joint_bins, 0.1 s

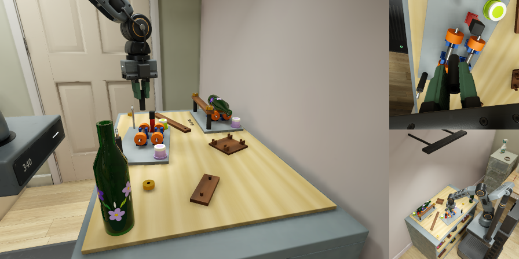R joints -23 18 114 -1 47 -87, 433 159 169, 1 -1 -100, 94 35 0, 16. Torso joints 411. Base. Camera 444 -528 317, 21 90 -37, 97 -22 1

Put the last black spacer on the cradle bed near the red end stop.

118 129 126 129 129 135 34 128 128 128 128
